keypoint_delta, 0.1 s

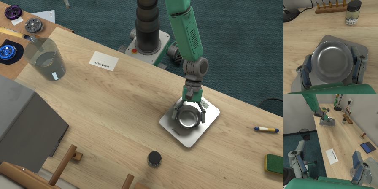R -239 681 721, 57 52 -63, -77 7 -64, 116. L 159 939 317, -11 61 -79, -99 0 14, 100. Camera 991, -3 91 42, 100 3 0

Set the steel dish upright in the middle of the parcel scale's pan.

R500500500 L500506501510499499491499501
